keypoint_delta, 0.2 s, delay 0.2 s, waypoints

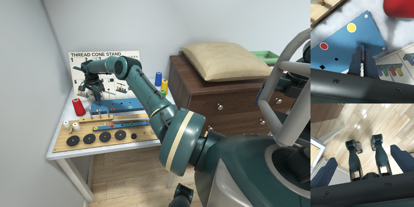R 446 353 400, 0 100 0, 87 0 -50, 110. L -314 587 688, 0 100 0, -82 0 57, 7. Base. Camera 1417, 3 66 75, 100 -4 0

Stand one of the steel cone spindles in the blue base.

L500500500489500508511500493 B500500500
